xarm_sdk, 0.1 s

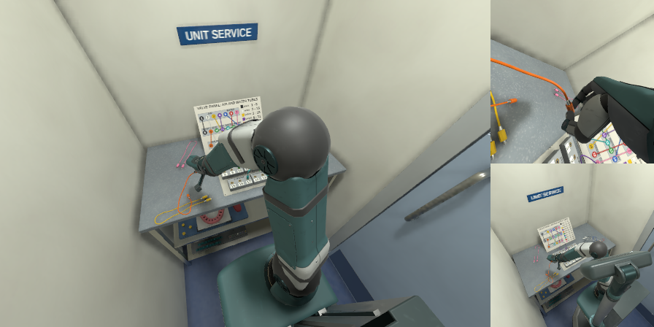R 542 192 174, 34 -7 -94, 79 57 24, 2, tips 18 35 106, 18 58 108, 6 45 63. Base. Head -19 47. Camera 15 147 740, 65 -22 -73, -32 -95 0
arm.set_servo_cartesian([541.6, 191.6, 174.0, 165.6, 14.0, 122.1])
arm.set_gripper_position(15)
arm.move_thumb(18.3, 34.8, 105.9)
arm.move_index(18.3, 57.8, 107.9)
arm.move_middle(6.0, 45.2, 63.0)
base.move(0.0, 0.0, 0.0)
head.move(-18.8, 47.0)

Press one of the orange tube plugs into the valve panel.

arm.set_servo_cartesian([540.7, 149.4, 193.5, 165.6, -0.8, 104.5])
arm.set_gripper_position(0)
arm.move_thumb(19.3, 44.7, 100.7)
arm.move_index(20.6, 47.8, 102.8)
arm.move_middle(6.0, 44.4, 63.5)
